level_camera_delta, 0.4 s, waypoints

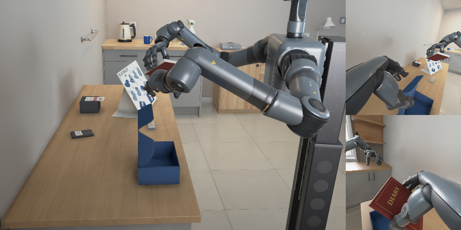R -41 310 1500, 25 79 -56, -68 -27 -68, 85, tips 17 -5 124, 28 97 125, 6 97 125, -17 97 122. L -10 307 1097, 19 69 70, 84 26 -48, 51, tips 17 -13 124, 27 -80 125, 6 -81 124, -16 -82 121. Base. Camera 1519, 1 34 94, 100 -3 0

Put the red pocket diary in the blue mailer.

R517564493513506503485t501527502i499480502m500496500r500495500 L501500500500500500499t500500500i500500500m500500500r500500500 B500500500
